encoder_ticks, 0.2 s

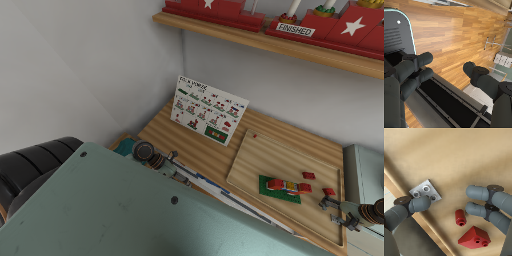R joints -14 59 84 60 -73 -64, 354 -565 19, 0 0 -100, 51 86 0, 41, tips 0 -29 129, 12 29 131, -12 29 130. L joints -38 15 139 59 -94 103, 192 93 131, -10 -72 -68, -3 -68 73, 39, tips 0 29 146, 12 -28 147, -12 -28 147. Torso joints 780. Base. Camera 115 26 728, 50 21 -84, 39 -92 0
1889,2716,3006,2733,1220,1317,41,0,-29,129,12,29,131,-12,29,130,1616,2214,3628,2715,977,3219,39,0,29,146,12,-28,147,-12,-28,147,780,0,0,2048

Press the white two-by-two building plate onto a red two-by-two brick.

1902,2691,2988,2709,1218,1304,41,0,-29,129,12,29,131,-12,29,130,1618,2211,3628,2713,974,3218,39,0,29,146,12,-28,146,-12,-28,146,780,0,0,2048
